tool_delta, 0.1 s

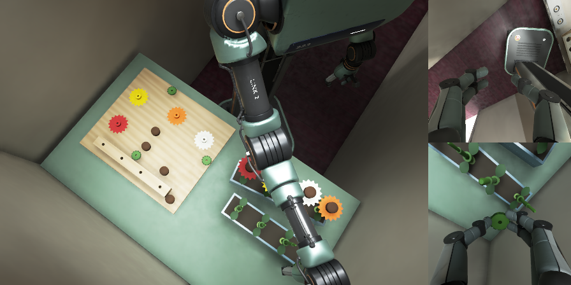R 248 938 -120, 2 100 -3, 100 -2 8, 23, tips 0 -21 145, 12 17 146, -12 20 147. L 505 1156 561, 3 100 1, -95 3 -30, 39, tips 0 29 145, 12 -28 147, -12 -28 147. Base. Camera 1168, 1 97 25, 100 -1 0

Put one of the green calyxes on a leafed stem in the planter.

R491539495500500500486t500506498i500497499m500494498 L500500500500500500501t500501501i500500500m500500500 B500500500
